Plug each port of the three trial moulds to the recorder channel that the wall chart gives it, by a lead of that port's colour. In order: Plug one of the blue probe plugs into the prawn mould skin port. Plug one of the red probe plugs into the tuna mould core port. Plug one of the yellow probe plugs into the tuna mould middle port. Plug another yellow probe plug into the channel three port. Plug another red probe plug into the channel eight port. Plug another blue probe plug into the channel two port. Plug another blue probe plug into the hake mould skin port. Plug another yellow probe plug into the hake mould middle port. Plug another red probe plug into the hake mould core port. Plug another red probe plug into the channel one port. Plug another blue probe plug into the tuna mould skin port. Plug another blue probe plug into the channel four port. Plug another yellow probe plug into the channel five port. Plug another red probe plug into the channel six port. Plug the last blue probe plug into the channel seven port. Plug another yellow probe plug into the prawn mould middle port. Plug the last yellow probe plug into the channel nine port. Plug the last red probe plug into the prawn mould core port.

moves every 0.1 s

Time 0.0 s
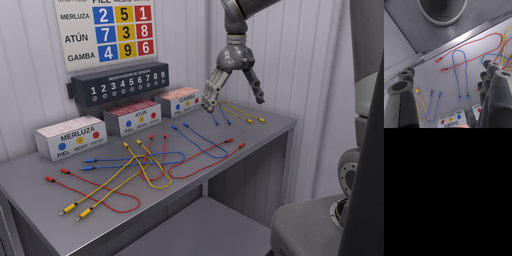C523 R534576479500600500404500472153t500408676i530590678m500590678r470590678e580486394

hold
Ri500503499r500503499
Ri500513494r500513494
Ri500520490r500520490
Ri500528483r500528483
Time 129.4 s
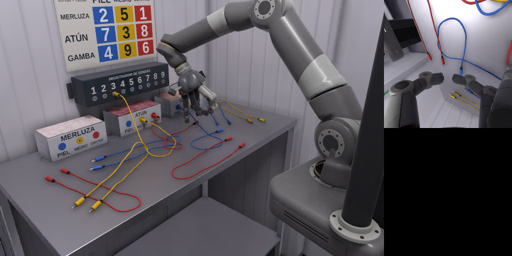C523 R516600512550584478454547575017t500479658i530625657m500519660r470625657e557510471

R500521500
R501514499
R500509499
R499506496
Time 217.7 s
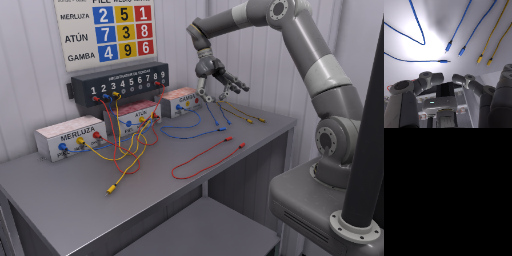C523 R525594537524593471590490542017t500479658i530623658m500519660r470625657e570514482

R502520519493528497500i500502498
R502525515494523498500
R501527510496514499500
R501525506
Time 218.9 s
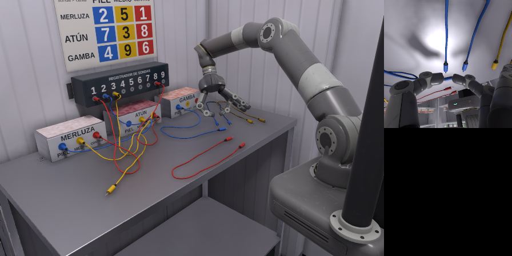C523 R526613543515588456599488511017t500479658i530623659m500519660r470625657e569530494

R499519499
R500513499
R500508500
R500504500
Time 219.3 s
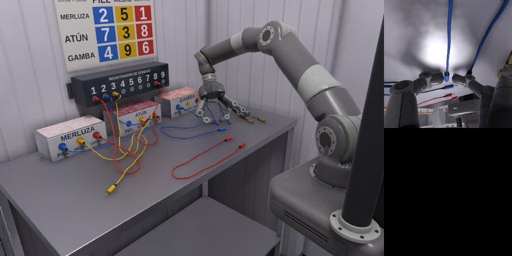C523 R526620543515588456599488511016t500479658i530623659m500519660r470625657e569532495

hold
hold
Rt500503501i500502498m500496500
Rt500504501m500495500
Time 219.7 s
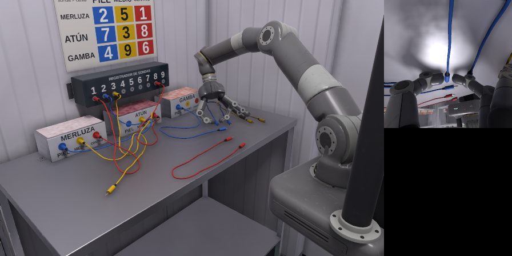C523 R525620543515589456599489511015t500480657i530623659m500518660r470625657e569532495

Rm500495500
Rt500504500m500495500
Rt500504500m500495500
Rt500501500m500495500
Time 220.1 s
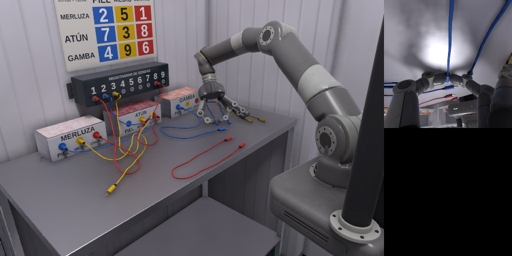C523 R525620543515589456599489511005t500484658i530622659m500513661r470625657e569532495

Rt500502499i500501499m500494497r500498502
Rt500503498i500499500m500493496r500496504
Rt500504497i500498501m500492495r500495504
Rt500505497i500498501m500491495r500496504
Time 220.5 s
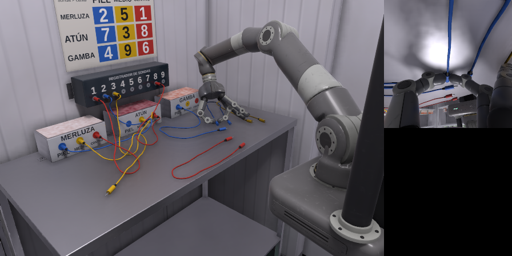C523 R526620543515589456599488511005t500484658i530620661m500512661r470622660e569532495

Ri500499501r500496503
Rt500506497m500490494r500495504
hold
R500500500t500507496i500498501m500488493r500495504
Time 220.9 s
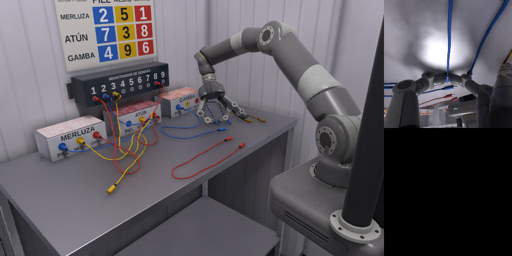C523 R526620543516589456599488511005t500484658i530619662m500512661r470616664e569532495

hold
R500499500
R499498499t500508496i500499501m500486492r500498501
R499492499500497501500
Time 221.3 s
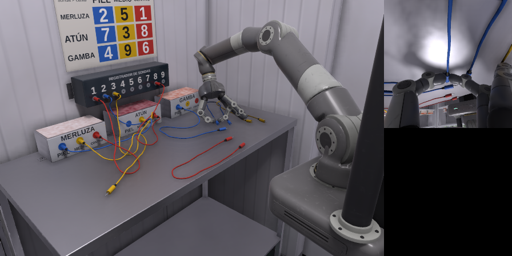C523 R526619543516589456599488511005t500484658i530615665m500512661r470613666e568531495

R499484499501494502500t500509495i500499500m500485491r500498501
R500476499501490502500t500510494m500484490r500496503
R500470499502486501500i500498501m500485491r500493504
R498470498502477501500t500509495i500499501m500486492r500492505
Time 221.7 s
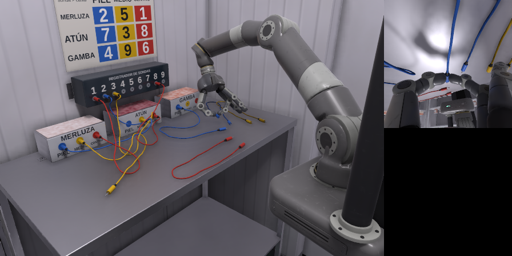C523 R526610543520590461596490525004t500484658i530609669m500511661r470609669e567526491

R498472496502469501500t500508496i500501500m500487493r500493504
R497477494503464501500t500510495i500501499m500485491r500493504
R498481494503463501500t500511494m500482489e500478481
R498484494502463501500t500513492i500497502m500480487r500496502e505479482
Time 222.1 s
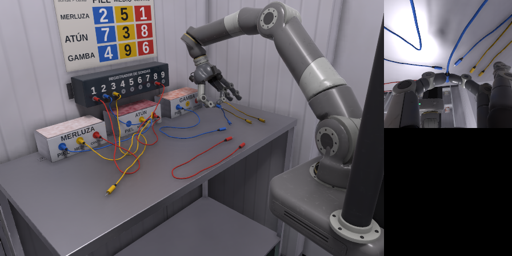C523 R525599541534592479571490570004t500484658i530609670m500511661r470600674e566517483

R498486495501463502500i500495503m500479486r500497501
R497487494501463502500t500514491i500496502m500478485
R497488493501464502500i500499500m500477485
R496490493501464501500t500515491i500499500m500477484
